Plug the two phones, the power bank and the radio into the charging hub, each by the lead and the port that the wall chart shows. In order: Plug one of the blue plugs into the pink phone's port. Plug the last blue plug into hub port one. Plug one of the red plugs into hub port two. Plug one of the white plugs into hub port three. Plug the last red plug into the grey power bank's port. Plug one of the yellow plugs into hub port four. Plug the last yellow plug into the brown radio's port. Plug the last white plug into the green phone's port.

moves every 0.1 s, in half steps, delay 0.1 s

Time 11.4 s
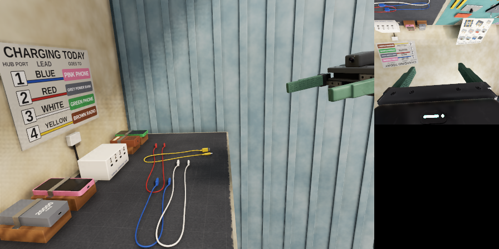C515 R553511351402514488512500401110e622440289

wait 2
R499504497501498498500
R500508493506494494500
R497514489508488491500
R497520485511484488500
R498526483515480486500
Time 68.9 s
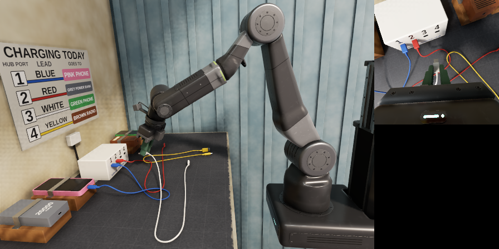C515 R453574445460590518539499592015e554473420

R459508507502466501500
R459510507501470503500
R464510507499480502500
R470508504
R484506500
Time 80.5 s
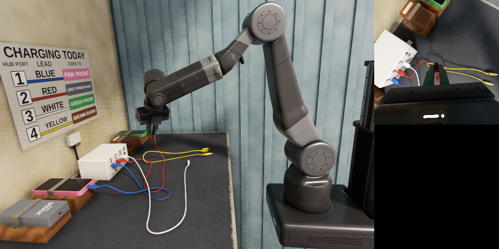C515 R459561455477588541586499551011e556473420

R478500393499472502500
R477500395499472502500
R475500394500472500500
R476500392500472500500
R476500392499472502500
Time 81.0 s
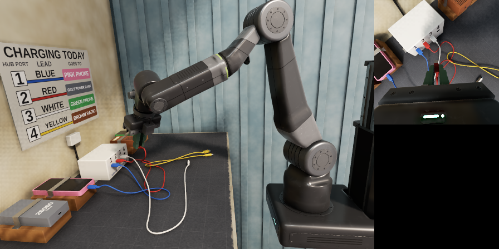C515 R452561427467588534570499571011e556473412

R478502393499472502500
R477506395500472500500
R477512395500472500500
R477516395499472502500
R477518395499472502500
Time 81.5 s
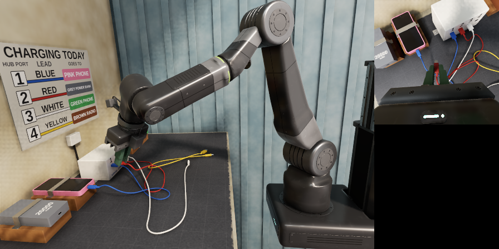C515 R445563398460588525550498587011e552476403

R479520396500472500500
R473524397500472500500
R468528403499472502500
R455536426497474501500
R447540451497478501500
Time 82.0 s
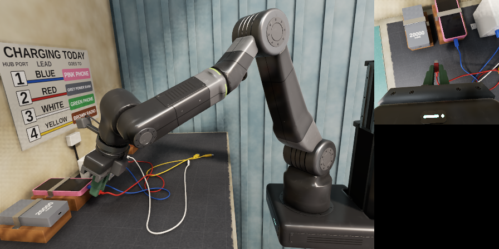C515 R437569370454588514526498597011e544483391

R452536479499486502500
R465524496
R483510502
hold
hold
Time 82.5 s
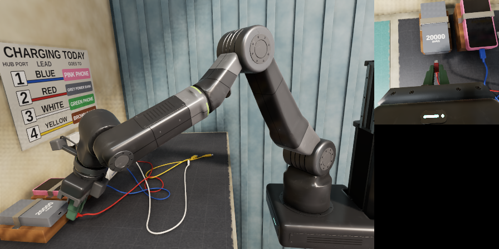C515 R427578363453588509515498599011e535491387

hold
R502498504
hold
R497498505
R485496510500498500500
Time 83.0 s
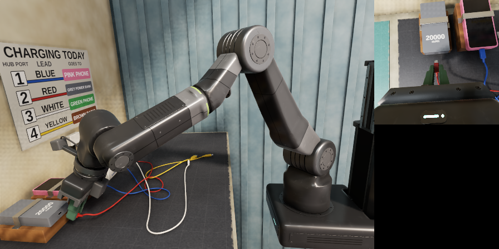C515 R427578364452587509516499599011e535491387

R480498511
R484498507
R489498503
R489498503
R486498504
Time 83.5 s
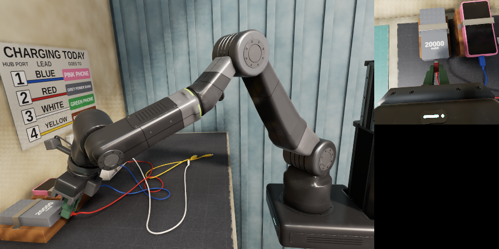C515 R422578365453588508515498599011e532493387

R478498506
R476498505
R481498505
R489498503
R496498502
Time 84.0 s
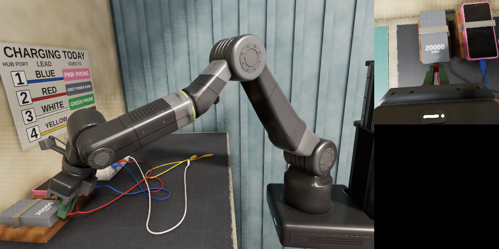C515 R420578366454589508515498599011e529495387

R499498502
hold
R498498503499500502500
hold
hold
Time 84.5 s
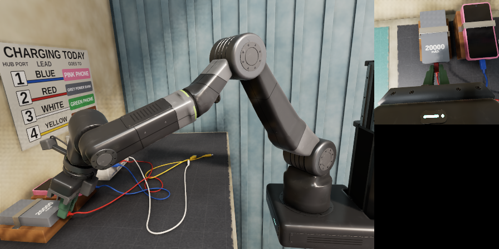C515 R420578366453588508514499599011e530494387

R501498503
R503498502
hold
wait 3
R506496506
hold
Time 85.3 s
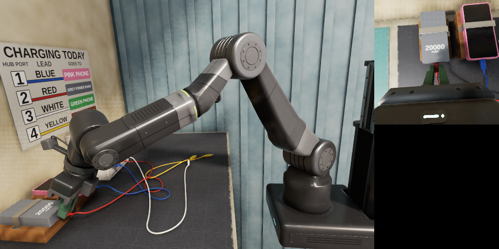C515 R420578366452588508514499599011e530494387

hold
R506496506500502500514
R506496506500502500509
hold
R505496503
hold
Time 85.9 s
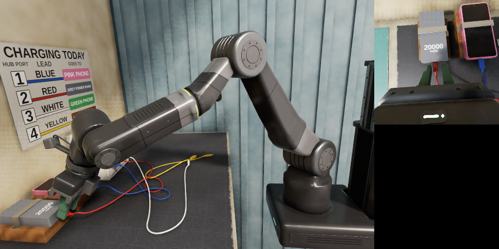C515 R421577366452588508515499599025e531493388

hold
hold
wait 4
R499498502
hold
R502498501
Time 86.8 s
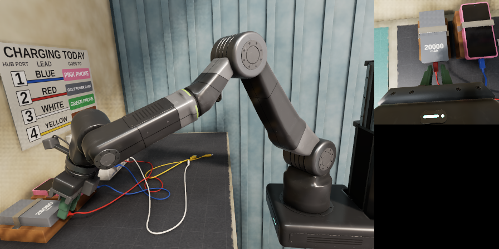C515 R421577366452588508515499599020e531494387

hold
R503496502
R510486503
R519474506500502500500
R536466521500512500500
R552466539501522498505
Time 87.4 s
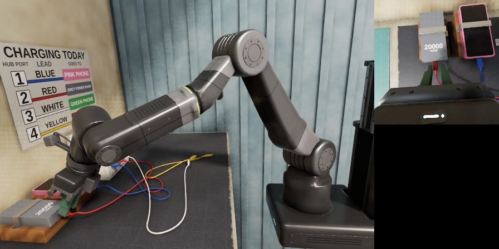C515 R422575366452588508515499599020e533492388

R556474555499530497500
R554486563498534499500
R552496566498536499500
R552498566499538497500
R554498567501538498500
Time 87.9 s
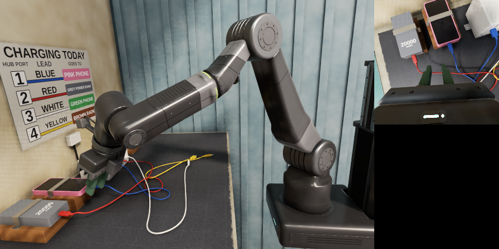C515 R436570380457588520541500591025e542483394

R554498567501536498500
R553498569499536497500
R551498568498536499500
R552498566498536499500
R552498566498536499500
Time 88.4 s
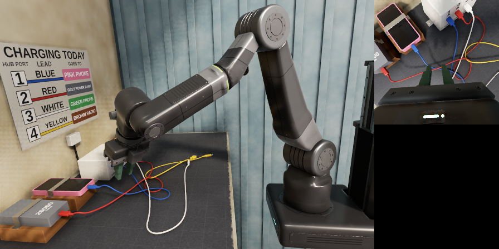C515 R450570398467589532569500572025e549478400

R553498569500538500500
R554498567501538498500
R552498566499536497500
R552500566498536499500
R551498568498536499500
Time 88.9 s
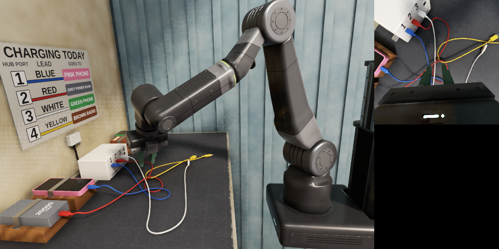C515 R463570415481590540589499545025e554475406

R552498566498536499500
R552498566500536500500
R552498566500536500500
R552498566498536499500
R552500566498538499500
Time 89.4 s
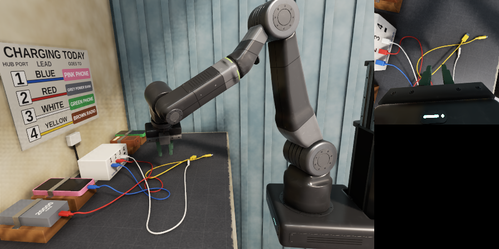C515 R477570433495590543599500513025e560472412

R551500568500538500500
R551500568500536500500
R552504566499536502500
R551512564499536502500
R547526559498536499500
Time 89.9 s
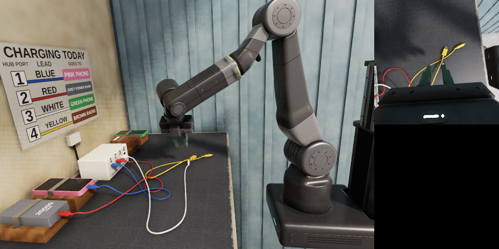C515 R491570451509591541598500478025e564470419

R542534552498532499500
R529534537500524500500
R519528523502514501500
R508516509500506500500
hold
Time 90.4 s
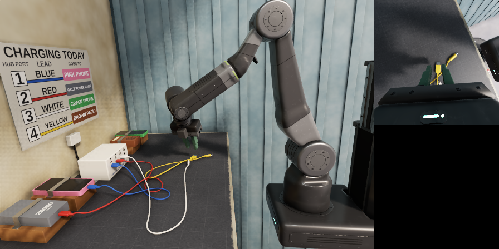C515 R500578463518591536589500455025e561471423

hold
R503500499
R503504499502502501500
R507520504502512501500
R510538510500520500500
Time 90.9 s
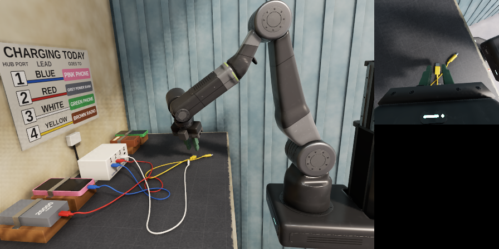C515 R500580463519591536588500453025e561471423

R507540508500516500500
R502532501
R495518488
R491506479
R493500480
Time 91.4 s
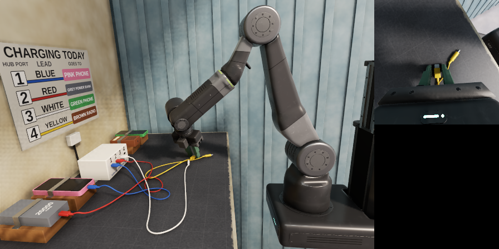C515 R501588463522591535583500445025e554474424

R496502486500500500500
hold
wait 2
R499502497499500502475
hold
hold
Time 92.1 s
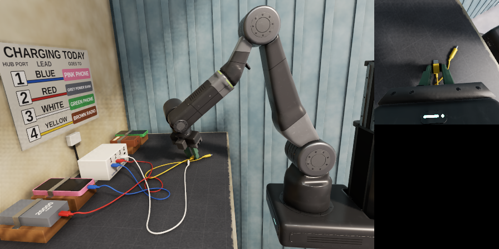C515 R500588461523591535584500445025e553474423

hold
hold
hold
hold
hold
hold
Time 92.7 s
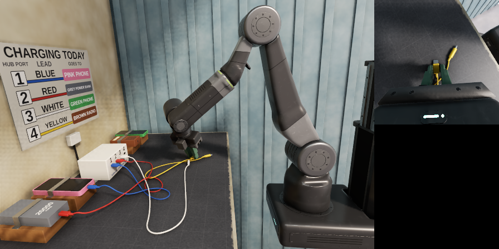C515 R500588460523591535584500445015e553474423

hold
R500502500500500500500
hold
hold
R500488500500494500500
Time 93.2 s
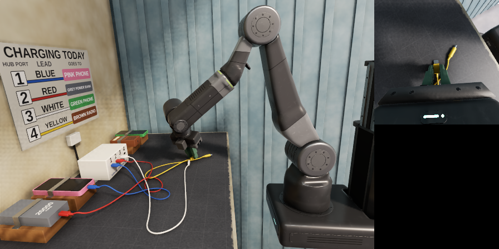C515 R500588460523591535584500445015e553474423

R500474500500488500500
R500462500500476500500
R498456499500468500500
R494456499500464500500
R488458500500462500500
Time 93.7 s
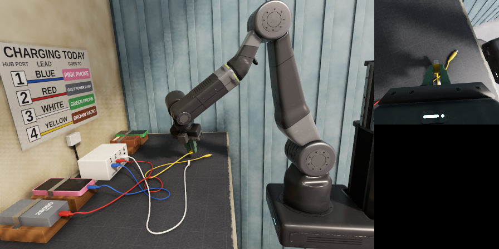C515 R499580460516591539593500462015e560471422

R480464498500462500500
R474468497500464500500
R466474495500464500500
R462482494500462500500
R460488493500462500500
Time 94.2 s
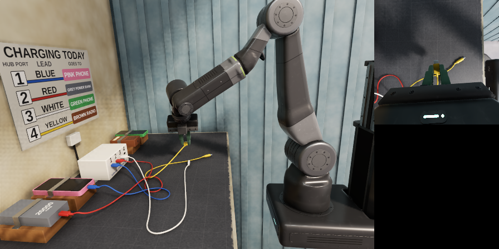C515 R492572459502591541600500496015e567469421

R460494493500462500500
R459498495502462501500
R457498494502464501500
R458498492500464500500
R458500492500462500500
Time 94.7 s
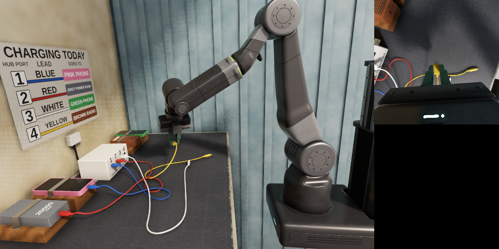C515 R480570458488591540595499530015e565470421

R459500495499462502500
R459498495499464502500
R459498495500464500500
R460500493500462500500
R457500494502462501500
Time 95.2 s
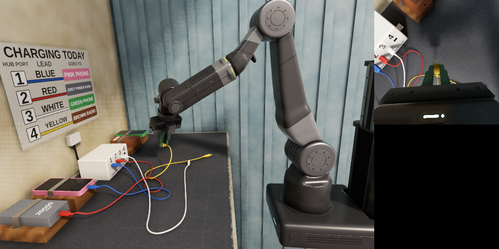C515 R469571456475591534579499561015e562471421

R459500495502464501500
R459502495500464500500
R461504496500462500500
R460506498499462502500
R460508498499462502500
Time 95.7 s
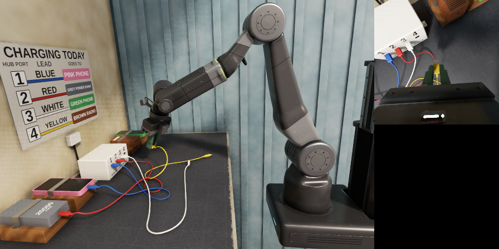C515 R458572455465591523553499585015e557473423

R459510500500462500500
R460512502500464500500
R460516502500464500500
R459516504502466501500
R463516504502478501500
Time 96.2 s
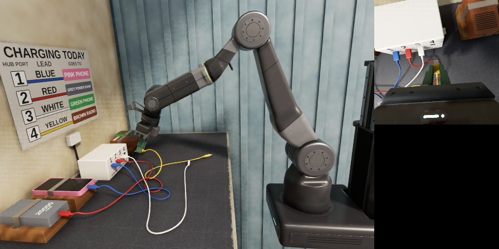C515 R446575456459591510522499598015e548476426

R470516504500490500500
R486508501
hold
hold
hold
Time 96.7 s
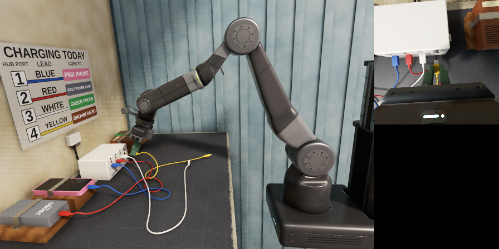C515 R441578456458591507514499599015e542480427

hold
hold
hold
R501500498
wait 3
R493496505
R482494508
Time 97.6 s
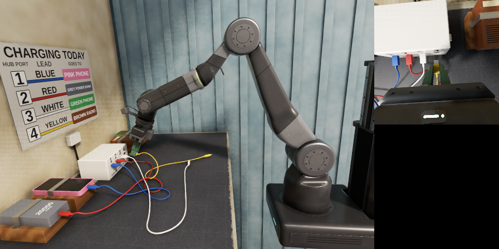C515 R440578456458591507515499599015e542480427

R480496507
R485496503
R490496501
R490498501
R480500502
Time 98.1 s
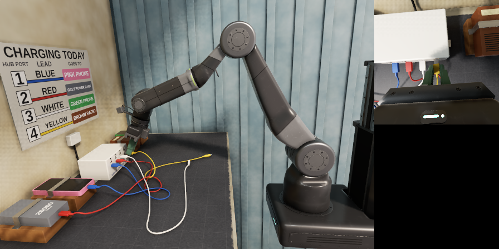C515 R436578458458591507515499599015e539482428

R472498505
R475498504501502503500
hold
R493498500
R499498502
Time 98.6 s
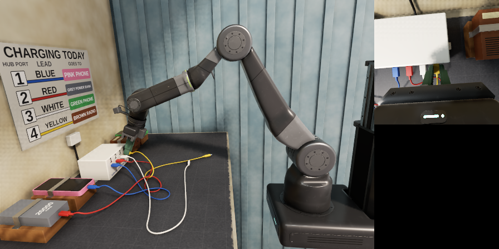C515 R433578458460591507515499599015e536484428

R500498500
hold
hold
R502498501
R504498500
hold
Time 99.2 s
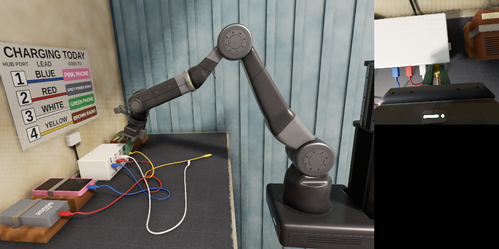C515 R433578458459591508515499599015e537483428

hold
R504498500500500500500
R504498500500500500515
R504498500500500500509
hold
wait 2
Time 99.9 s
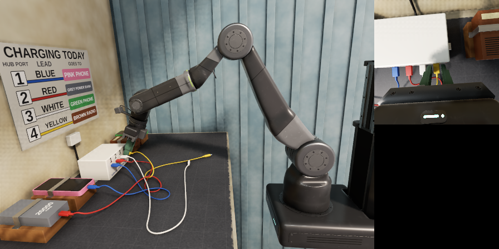C515 R434578458458590507515499599030e537483428

hold
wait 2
R510486499
R520474498500502500500
R533468498500514500500
R539470500500528500495
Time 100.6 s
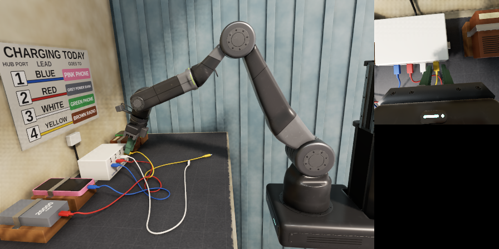C515 R436575458458590508516499599024e540481428

R543478501500534500500
R543486501500536500500
R540492502500538500500
R540494502500538500500
R542496503500536500500
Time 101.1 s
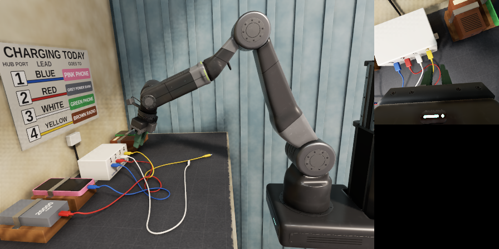C515 R446570458462590520544499590019e548476425

R545498502500536500500
R544498504498538499500
R542498503498538499500
R542498503500538500500
R542500503500536500500
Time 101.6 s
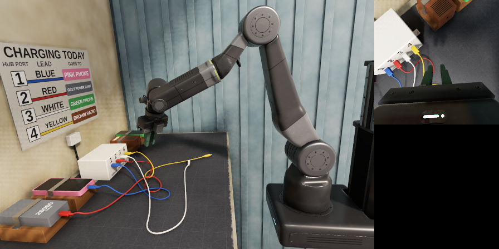C515 R457570459471591531572499569019e553474423

R542498503500536500500
R544498504500538500500
R544498504500538500500
R542500503500536500500
R542500503500536500500
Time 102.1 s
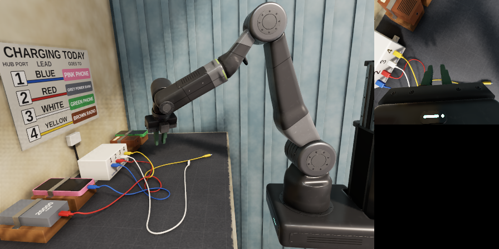C515 R468570460483591539591500540019e557472422

R542498503500538500500
R544498504498538499500
R544500504498536499500
R542500503500536500500
R542500503500538500500
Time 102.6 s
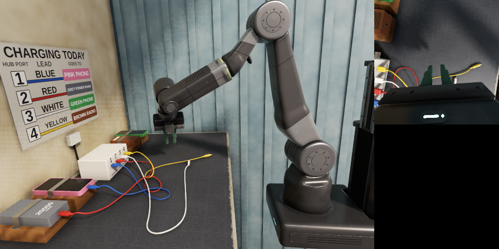C515 R479570461497591541600500507019e559472421

R542498503500538500500
R542498503500536500500
R542498503500536500500
R543500506500538500500
R543500506498538499500
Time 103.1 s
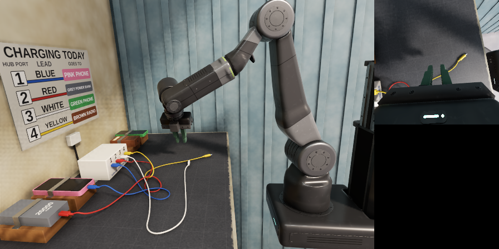C515 R490570461511591540596500473019e562471422

R542500503498536499500
R543502501500536500500
R542504503500538500500
R541506505500538500500
R539510504500536500500
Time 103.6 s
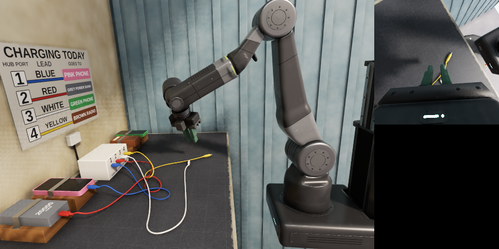C515 R501571462524591533581500442019e564470423

R538514501500536500500
R537518503500538500500
R535522504500538500500
R531524502500536500500
R527526501500528500500
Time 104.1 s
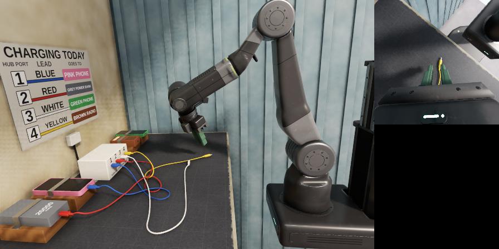C515 R511575463534591523556500417019e564470425

R521524500500520500500
R512514500
R504504500500504500500
hold
hold
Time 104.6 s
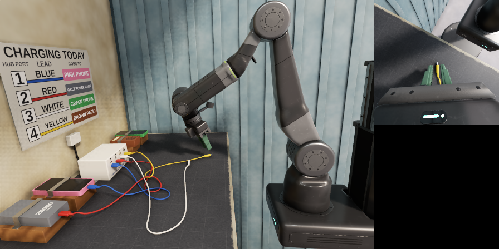C515 R515580463537591517542500409019e562471426

R496508495500502500500
R492518491500504500500
R493522492500504500500
R496520495499506502500
R499522497
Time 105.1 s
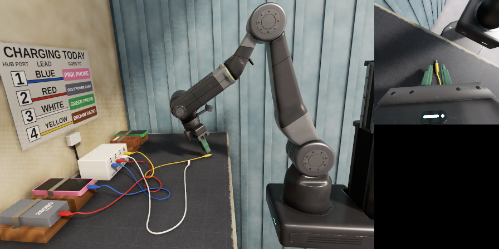C515 R514583462538591516540500408019e559472426

R500522500
R502520501
R503514499
hold
R501502498
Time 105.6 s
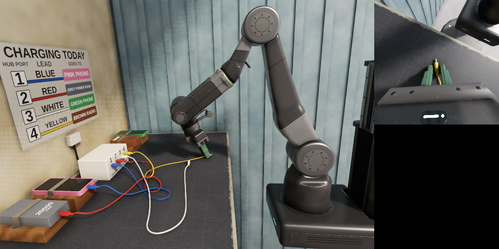C515 R514588462538591515538500408019e555473427

R500502500500500500481
hold
hold
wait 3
R501500498
R501494498
